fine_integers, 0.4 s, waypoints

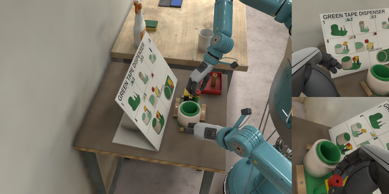R 458 -95 105, 0 0 -100, 87 50 0, 20, tips 14 28 124, 24 63 125, 6 64 126. L 474 163 177, -12 -60 -79, -98 20 0, 84, tips 15 3 124, 21 -96 125, 4 -96 125. Base. Camera 653 776 989, 2 -69 -72, -100 0 -3
45755,-9472,10529,-15731,-27147,38,2045,1409,2793,12402,2382,6299,12528,613,6376,12558,47417,16298,17740,16228,-19964,5590,8418,1490,290,12440,2128,-9624,12542,400,-9633,12527,0,0,0

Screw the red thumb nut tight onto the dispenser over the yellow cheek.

45854,-9487,10536,-26016,-17588,-22,651,1748,4603,11864,2277,5473,12247,552,5407,12143,47394,16332,17776,16309,-20057,5476,8465,1501,366,12434,2126,-9605,12538,403,-9615,12527,-5,-6,4
